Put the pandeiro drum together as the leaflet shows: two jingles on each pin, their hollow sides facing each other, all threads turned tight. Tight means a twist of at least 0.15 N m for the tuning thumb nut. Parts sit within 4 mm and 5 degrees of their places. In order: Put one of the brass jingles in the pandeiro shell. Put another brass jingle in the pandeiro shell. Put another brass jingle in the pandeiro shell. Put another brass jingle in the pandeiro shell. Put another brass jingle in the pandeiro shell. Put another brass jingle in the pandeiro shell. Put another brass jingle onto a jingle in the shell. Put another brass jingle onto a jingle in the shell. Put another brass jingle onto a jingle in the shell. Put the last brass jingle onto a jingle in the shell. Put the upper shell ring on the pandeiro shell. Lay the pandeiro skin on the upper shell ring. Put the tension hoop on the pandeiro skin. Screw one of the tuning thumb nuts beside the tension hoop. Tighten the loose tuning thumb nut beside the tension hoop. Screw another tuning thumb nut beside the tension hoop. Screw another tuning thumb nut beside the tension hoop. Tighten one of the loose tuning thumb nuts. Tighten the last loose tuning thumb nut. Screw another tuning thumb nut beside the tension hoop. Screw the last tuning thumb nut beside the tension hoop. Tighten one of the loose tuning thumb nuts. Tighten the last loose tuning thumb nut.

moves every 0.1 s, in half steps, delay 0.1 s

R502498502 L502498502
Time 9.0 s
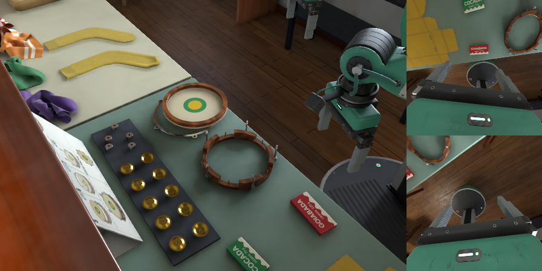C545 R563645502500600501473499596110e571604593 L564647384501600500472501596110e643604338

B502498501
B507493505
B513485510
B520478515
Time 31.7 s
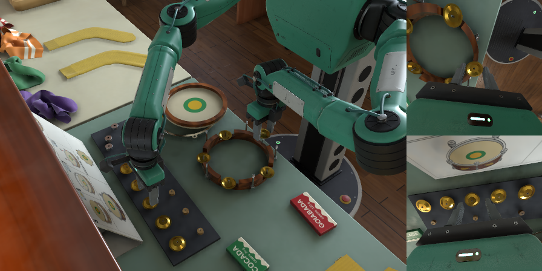C545 R459711402495600497442499582052e480639494 L540709455500600500580500560042e579632375

hold
hold
hold
hold
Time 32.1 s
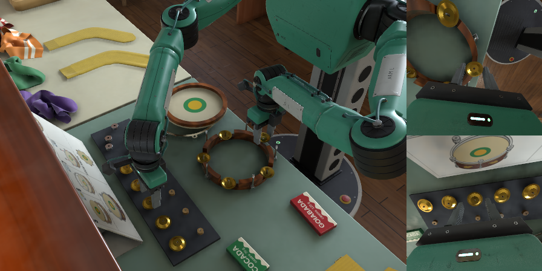C545 R460711402495600497442500582052e480639494 L540712455500600500580500560042e579633375

hold
R498496504
R499496506
hold
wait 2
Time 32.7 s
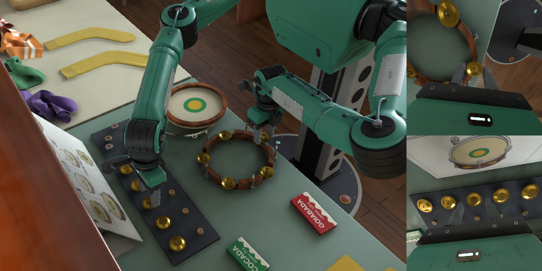C545 R459711402495600497442500582052e480639494 L540712455500600500580500560042e579633375

R500506502
R498516502
R500520502
R500518502
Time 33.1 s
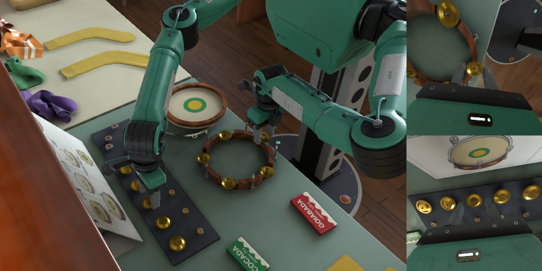C545 R459713402495600497442500582052e481640494 L540712455500600500580500560042e579633375

R500516502
R500512504498500500484
R502506504
hold
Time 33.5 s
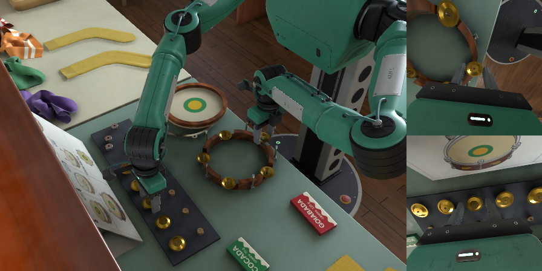C545 R459717402495600497442500582044e482642493 L540712455500600500580500560042e579633375

hold
R500496504
R500486504500500500496
R502472504
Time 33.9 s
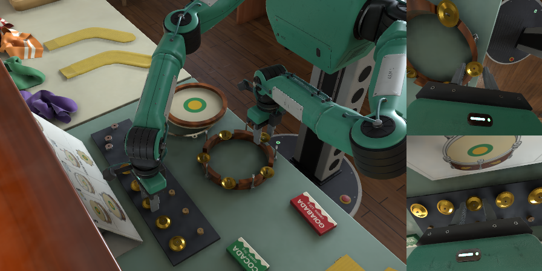C545 R459716402495600496442500582040e482642493 L540712455500600500580500560042e579633375

R507456509500494500500
R512444519500486500500
R531436539500468498500
R551440563500452498500
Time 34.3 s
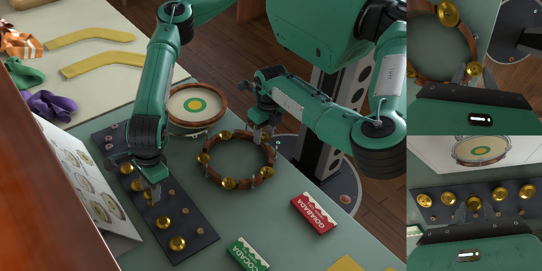C545 R461707404495600496436500577040e477637496 L540712455500600500580500560042e579633375

R567458579502444498500
R576478586502442498500
R579492588502442500500
R579496590500442500500
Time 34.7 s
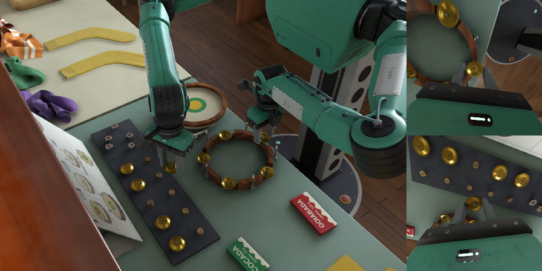C545 R478700422497600495409500540040e461629515 L540712455500600500580500560042e580633375

R579500592500440498500
R574510586500442498500
R556536564500458500500
R535558540502478500500
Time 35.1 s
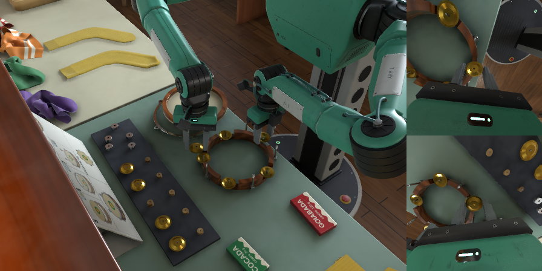C545 R493703439500600493400500502040e456630526 L540711455500600500580500560042e580633375

R516556518502492500500
R507540507
R502520502
hold
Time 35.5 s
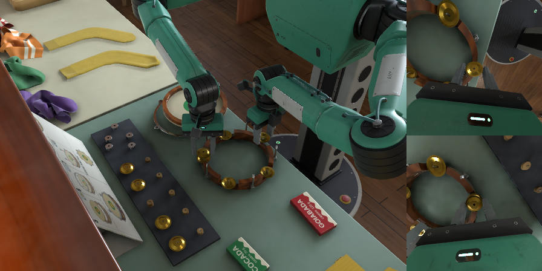C545 R495712441500600494400500499040e456635526 L540712455500600500580500560042e579633375

hold
hold
R500502504 L500504504
R500506504 L501508506
L500510504
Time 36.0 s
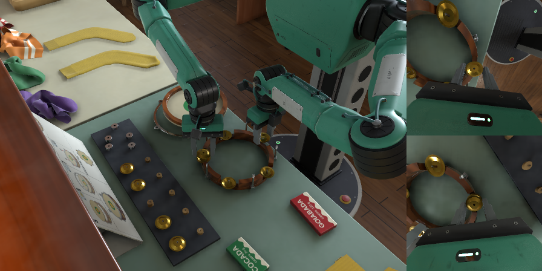C545 R495713441500600494400500499040e456635526 L540712455500600500580500560042e579633375

L500508502
L500508502
L500510502
L500510502
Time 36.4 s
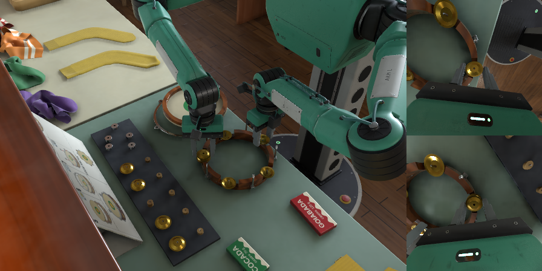C545 R495713441500600494400500499040e456636526 L540715455500600500580500560042e579635375

L500510502
L500510502
L500508502
L500504502
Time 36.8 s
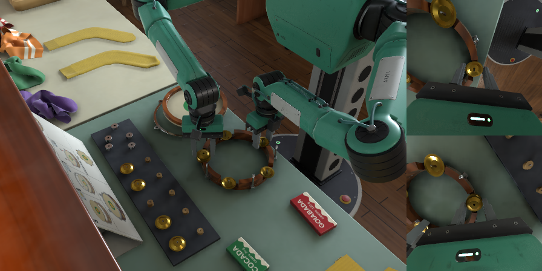C545 R495713441500600494400500499040e456636526 L540717455500600500580500560042e579637376

hold
hold
L502498502
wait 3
R502500500
hold
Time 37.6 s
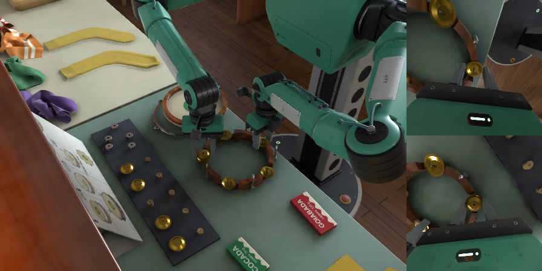C545 R495713441500600494400500499040e456636526 L540717455500600500580500560042e579637376

hold
hold
R500500504 L500498502500500500510
R500502504
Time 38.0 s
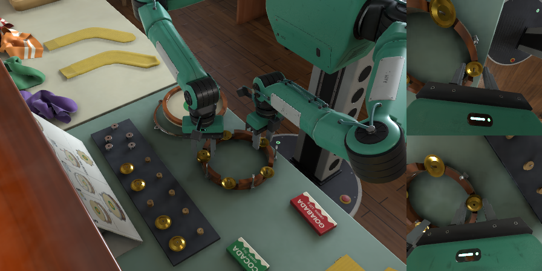C545 R495714441500600494400500499040e456636526 L540717455500600500580500560042e579637376

R500506502
R500506502
R500506502
R500506504
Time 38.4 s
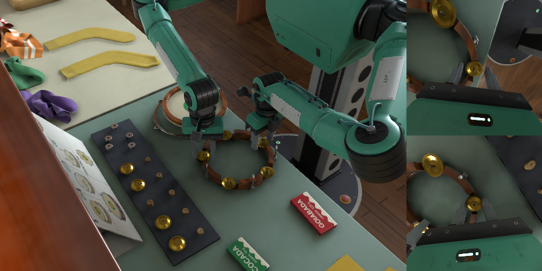C545 R495715441500600494400500499040e456636526 L540717455500600500580500560052e579637376

R500504504
hold
hold
R502498502500498500512
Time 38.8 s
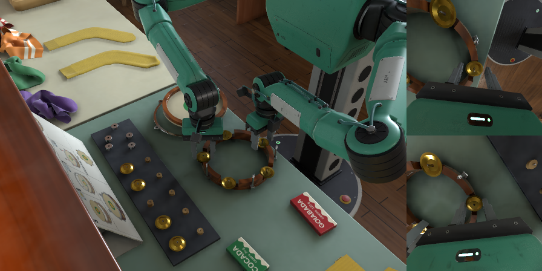C545 R494716442500600494400500499040e456637526 L540717455500600500580500560052e579637376

hold
hold
hold
R500496502 L502494502
R500486502504502500500 L502470502500496500500
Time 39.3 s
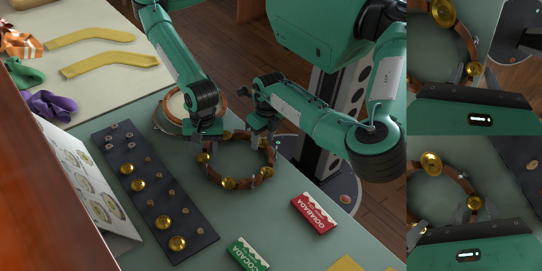C545 R495716442500600494400500498052e456637526 L540717455500600500580500560052e579637376

R500470504508502499500 L498442498500488500500
R498452502508510501500 L486420480500468500500
R494438499506522501503 L469414455500448500500
R479436488504536500500 L449442427500442500500e542460483
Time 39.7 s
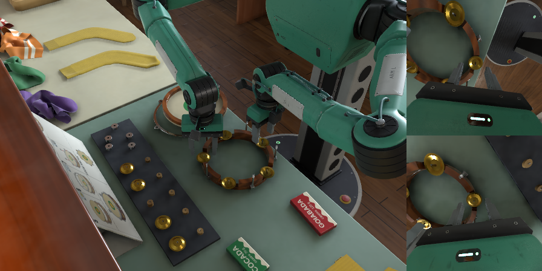C545 R494709442500600499400500504052e456632525 L537704452500600500569500573052e584628373

R460448480502544498500 L435480407500444500500e538482484
R444470470500542500500 L426500398500446500500e531496490
R436490465500538500500 L426504396500448500500e519502494
R433500463500536500500 L428502398498450500500e508502497
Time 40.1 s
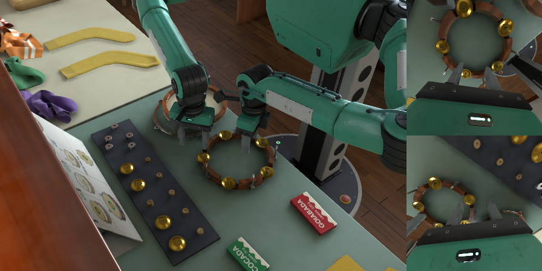C545 R485700436500600500406500533055e457629523 L523700432500600501533499594052e591626371

R431502464500536500500 L428502398498450500500e498504500
R431504464498534500500 L428502398498450500500e488504501
R431504464498534500500 L428502398498450500500
R433508463500534502500 L428502398498450500500
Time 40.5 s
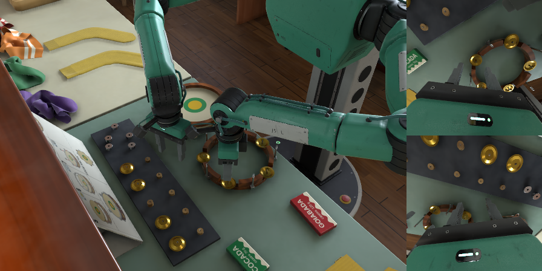C545 R469701428501600500418501557055e459631519 L507701409501600500496500600052e589626371

R436512465500532502500 L428506400500450500500
R444524470498532502500 L430518401498450502500e456514517
R453536475498532500500 L431530403498450502500e446518520
R461536480498524500500 L436536413498458500500
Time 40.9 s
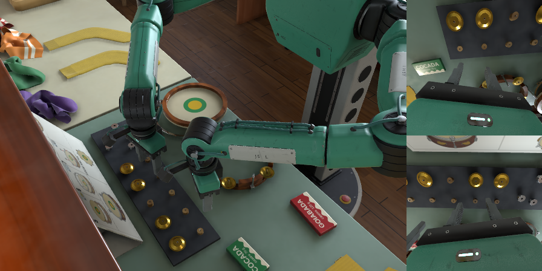C545 R456705421500600500435500576055e464634512 L492703387501600501459500591052e581629374

R468530484500514500500 L443538424498470500500
R477512489 L457524444498484502500
R487508495 L474514465
R494500499498500502500 L486504483
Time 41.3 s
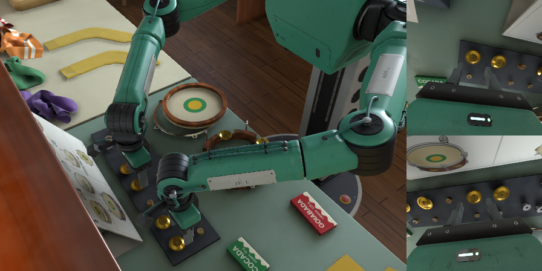C545 R450711417501600500442500581055e467638508 L482710373501600501442500582052e573634378

L496500498
hold
hold
R502508504 L500508502498500500500
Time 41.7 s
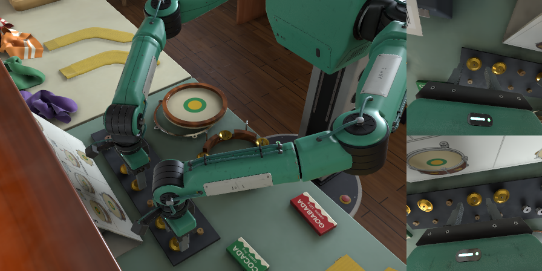C545 R449711417500600500442500581055e468638507 L480711370500600500442500582052e571635379

R502516504 L500516502
R500522504 L502522504
R500520504 L502518502
R502518504 L500516502
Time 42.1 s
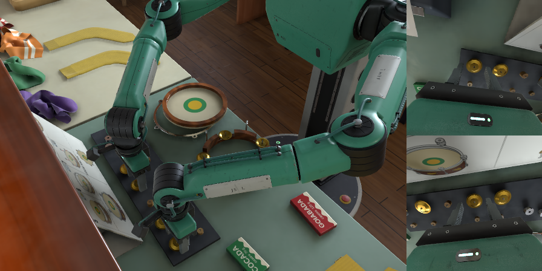C545 R449714417500600500442500581055e468640507 L480714370500600500442500582052e571637380

R502512502500500502482 L500512504500500500484
R500506502 L500506504
hold
hold
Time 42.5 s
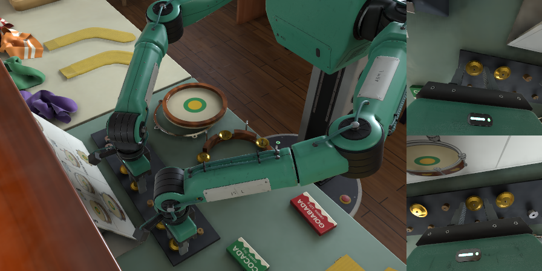C545 R449717417500600500442500581042e469641506 L480717370500600500442500582043e570638380

R500498504500500500493 L500498502
R500488504 L500486502498500500492e492490503
R502474504 L500474502
R511454507500506500500 L503464506
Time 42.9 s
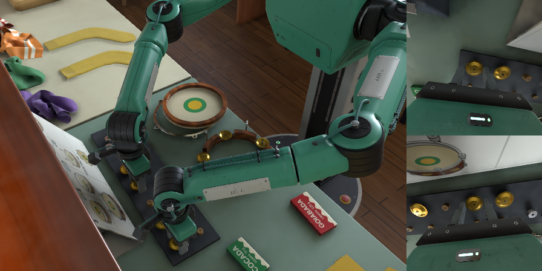C545 R449716417500600500442500581042e469641506 L480716370500600499442501582042e570637380

R528444515500514500500 L507460511500502500500
R558440530500530500500 L515452522500514500500
R585444541500546498500 L524446535500526500500
R600460549500554498500e472466539 L534450550500534500500
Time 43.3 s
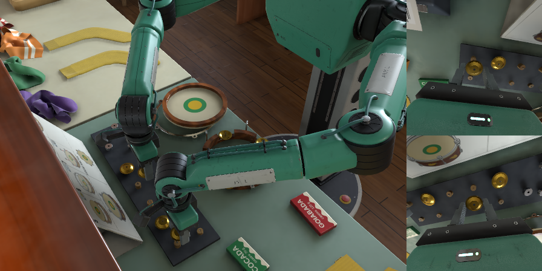C545 R460704422499600500460500592042e462632514 L483706374500600499451501587042e575631377

R609478552500556498500e479476531 L543464561500538500500
R613490553502554498500 L548480567502538498500e531484486
R613496553502554498500 L548492569502536498500e527488489
R613496553502554498500 L548496571500536500500
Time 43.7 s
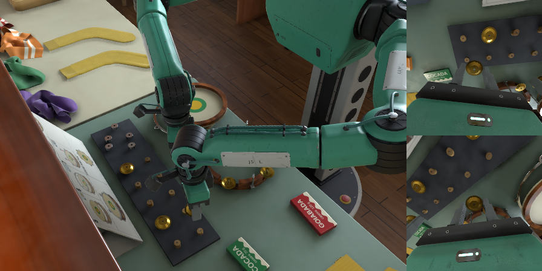C545 R484701432499600500500500600042e459627520 L492701388500600499477501597042e583627373

R613498553502554498500 L548496571500536500500
R615496553502556498500 L549494573500536498500
R613498551500554498500 L548496571502536498500
R613498553500554500500 L549498573502538500500e515496494
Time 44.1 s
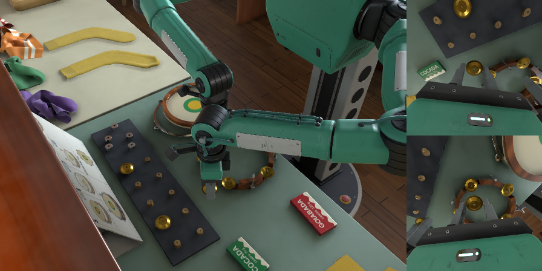C545 R508700443500600500539500592042e459627519 L503700402500600499503501600042e588627371

R613498553502554500500 L548502571500536500500
R613500553502556498500 L543518561500532500500
R606508550502554498500 L534536548500526498500
R583534539500542500500 L520544530500514498500
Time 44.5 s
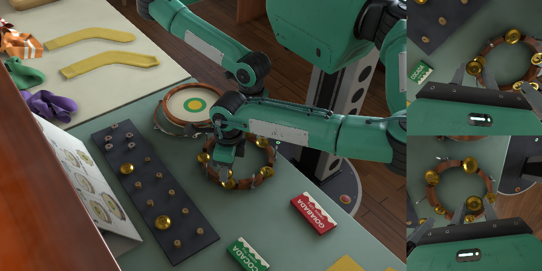C545 R529700452500600500569500572042e462627515 L511703414499600499525501597042e591627371

R555558526500526500500 L508542515
R528558515500512498500 L501534506
R507540505 L498520502
R500520504 L500510504500500502500
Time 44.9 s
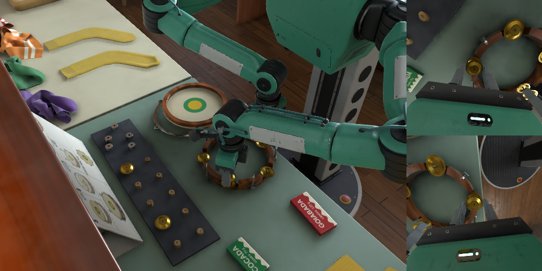C545 R539712456500600500580500560042e466636509 L513712417500600499529501596042e589632371

hold
hold
hold
R500500502
R500502500 L500502500
